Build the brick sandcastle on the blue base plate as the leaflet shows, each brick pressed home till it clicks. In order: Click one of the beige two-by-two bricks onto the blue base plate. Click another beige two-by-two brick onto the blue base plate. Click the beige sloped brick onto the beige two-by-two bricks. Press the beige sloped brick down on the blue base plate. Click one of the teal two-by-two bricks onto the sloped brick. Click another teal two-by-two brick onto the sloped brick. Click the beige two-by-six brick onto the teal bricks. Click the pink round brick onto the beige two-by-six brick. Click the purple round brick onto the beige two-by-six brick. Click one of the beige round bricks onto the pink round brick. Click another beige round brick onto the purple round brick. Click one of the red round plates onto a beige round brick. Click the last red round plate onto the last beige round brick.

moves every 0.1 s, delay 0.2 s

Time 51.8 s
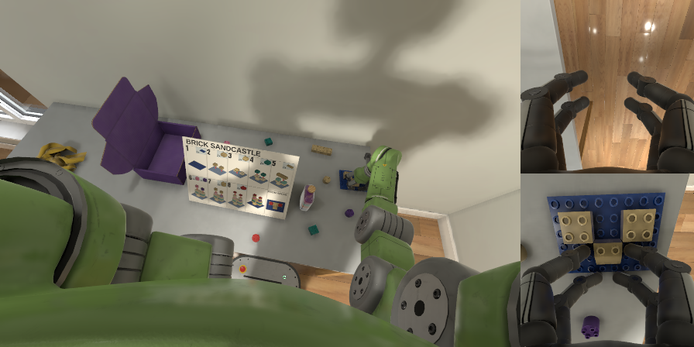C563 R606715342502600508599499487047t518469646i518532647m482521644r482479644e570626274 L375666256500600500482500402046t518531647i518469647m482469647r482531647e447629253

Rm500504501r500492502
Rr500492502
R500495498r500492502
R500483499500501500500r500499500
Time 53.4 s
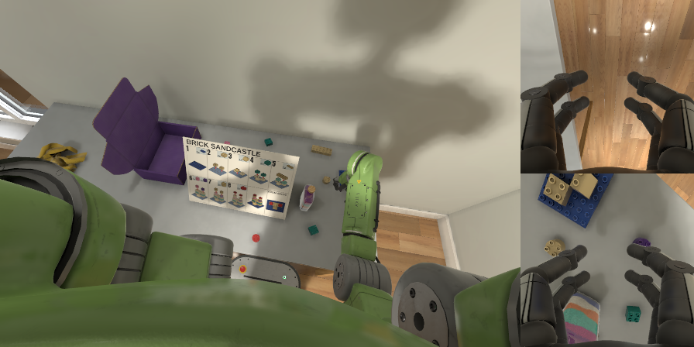C563 R583696324517598505530500405046t518469647i518531647m482531647r482469646e553631246 L375666256500600500482500402046t518531647i518469647m482469647r482531647e447630253

R487495478500540502500e498500492
R488496477500539503500e498501490
R488497475501539504500e497501485
R486498472502539504500
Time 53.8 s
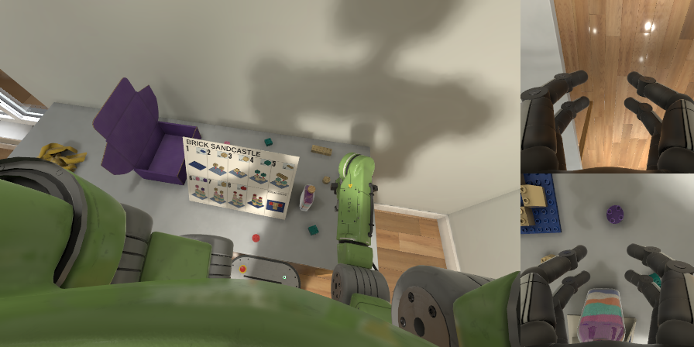C563 R577693315515599496472501404046t518469647i518531647m482531647r482469646e551631241 L375666256500600500482500402046t518531647i518469647m482469647r482531647e448630253

R479500471503538505500
R468503473505537506500
R461507478505533505500
R459513485504526503500
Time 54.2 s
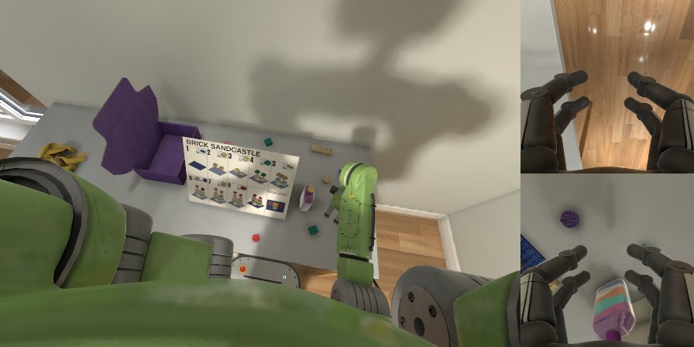C563 R568693304506600495425501434046t518469647i518531647m482531647r482469646e549632229 L375666256500600500482500402046t518531647i518469647m482469647r482531647e447630253

R467517492503519503500
R481517496502512502500
R493513499501506501500
hold
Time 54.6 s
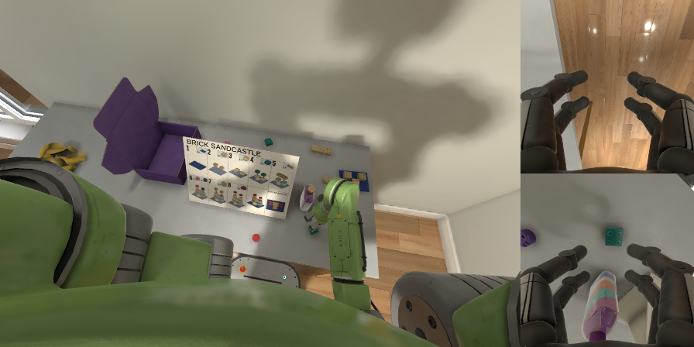C563 R553698298501600499406501465046t518469647i518531647m482531647r482469646e550635222 L375666256500600500482500402046t518531647i518469647m482469647r482531647e448630254

R500501500
hold
hold
R501511501
